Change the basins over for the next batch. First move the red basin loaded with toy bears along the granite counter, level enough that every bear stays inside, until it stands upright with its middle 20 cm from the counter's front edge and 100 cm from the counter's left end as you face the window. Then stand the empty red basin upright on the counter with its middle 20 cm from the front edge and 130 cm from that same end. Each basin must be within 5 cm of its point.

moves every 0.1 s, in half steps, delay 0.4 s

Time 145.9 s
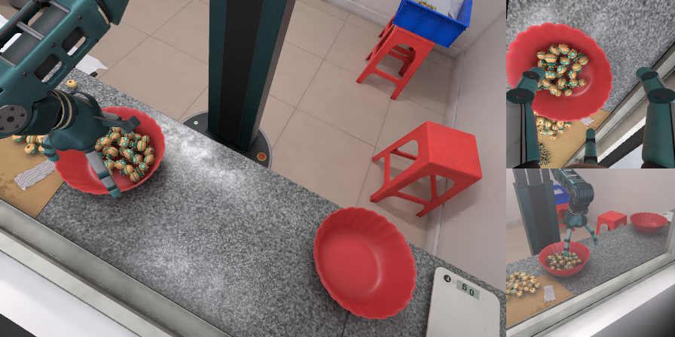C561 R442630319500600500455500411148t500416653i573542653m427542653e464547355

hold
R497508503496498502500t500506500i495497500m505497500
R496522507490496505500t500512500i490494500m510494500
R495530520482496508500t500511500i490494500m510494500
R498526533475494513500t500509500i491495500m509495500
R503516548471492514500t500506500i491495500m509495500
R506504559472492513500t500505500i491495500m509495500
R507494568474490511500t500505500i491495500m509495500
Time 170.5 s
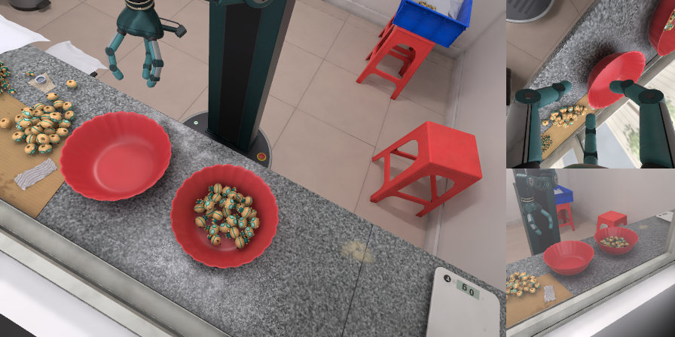C561 R450631378490582444487443419068t500458653i536521652m463521653e515585415

hold
hold
hold
hold
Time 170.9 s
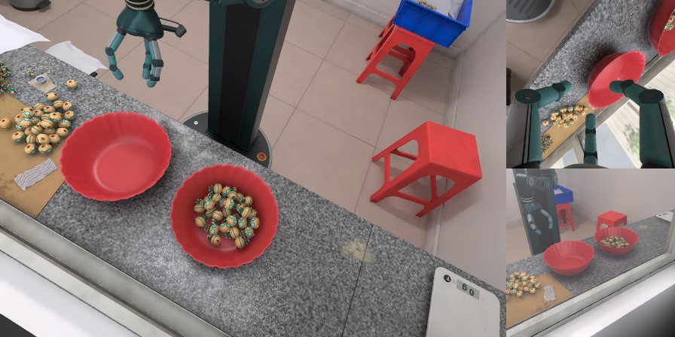C561 R450631378490583444487444419068t500458653i536521652m463521653e515585415

hold
hold
hold
hold
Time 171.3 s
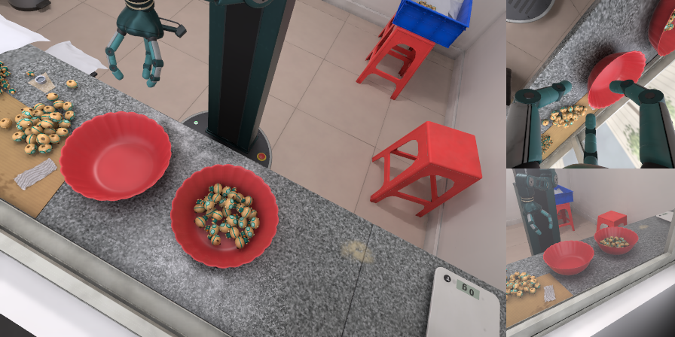C561 R450631378490583444487444419068t500458653i536521652m463521653e515585415

done
